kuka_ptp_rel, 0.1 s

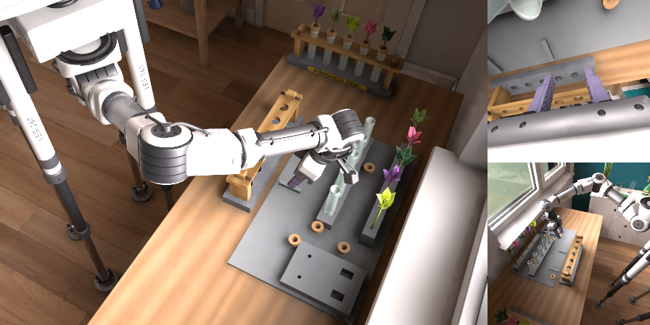R joints 8 107 -103 89 124 -91 51, 628 287 928, -32 -15 -94, 42 -91 1, 48. Torso joints 623. Base. Camera 1083 -234 1880, -47 37 -80, 60 80 1

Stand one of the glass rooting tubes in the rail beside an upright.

PTP_REL {A1 -2.06, A2 0.60, A3 0.13, A4 -1.61, A5 -2.27, A6 2.10, A7 0.42}
SET_torso({t1 -1.2})
